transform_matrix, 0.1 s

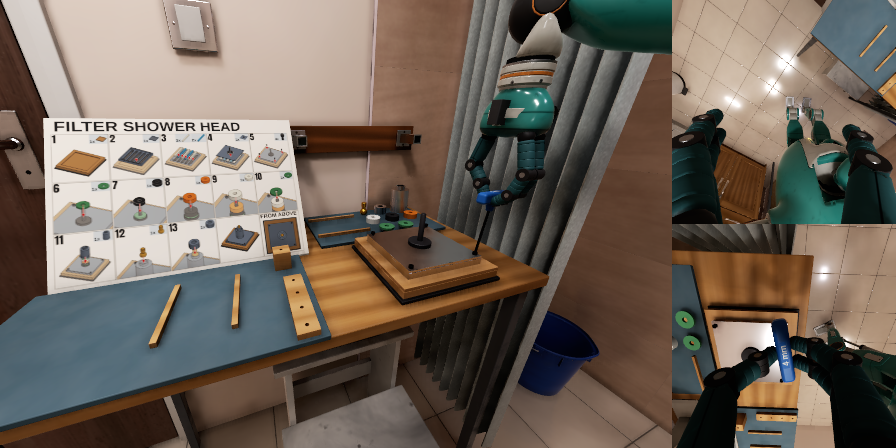R 201 -523 152, 2 1 -100, -89 46 -1, 10, tips 0 -13 145, 12 13 146, -12 15 146. L 342 184 389, 0 0 -100, 0 -100 0, 126, tips 0 75 145, 12 -74 147, -12 -74 147. Base. Head -52 22. Camera 165 -73 251, 58 -73 -37, -78 -62 0
right matrix: -0.462 -0.886 0.021 0.201 -0.886 0.463 0.010 -0.523 -0.019 -0.014 -1.000 0.152; gripper: 0.010; thumb: 0.000 -0.013 0.145; index: 0.012 0.013 0.146; middle: -0.012 0.015 0.146
left matrix: 1.000 0.000 -0.004 0.342 0.000 -1.000 0.000 0.184 -0.004 0.000 -1.000 0.389; gripper: 0.126; thumb: 0.000 0.075 0.145; index: 0.012 -0.074 0.147; middle: -0.012 -0.074 0.147
base: 0.000 0.000 0.000
head: -0.900 0.383

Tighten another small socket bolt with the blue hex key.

right matrix: -0.825 -0.565 0.020 0.200 -0.565 0.825 0.007 -0.521 -0.020 -0.005 -1.000 0.152; gripper: 0.000; thumb: 0.000 0.006 0.136; index: 0.012 0.001 0.141; middle: -0.012 -0.004 0.138
